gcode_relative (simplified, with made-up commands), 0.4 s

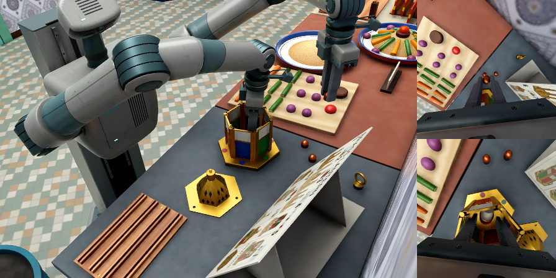R 451 222 71, -5 -4 -100, 54 -84 1, 53. L 616 357 197, 0 0 -100, 82 -58 0, 22. Base. Camera 939 -449 794, -53 52 -67, 75 66 -8

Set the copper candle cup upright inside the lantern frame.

T1 G91 G1 X-0.9 Y-0.9 Z-15.7
T2 G91 G1 X0.0 Y0.0 Z0.0 A0.0 B0.0 C0.0 S15.5
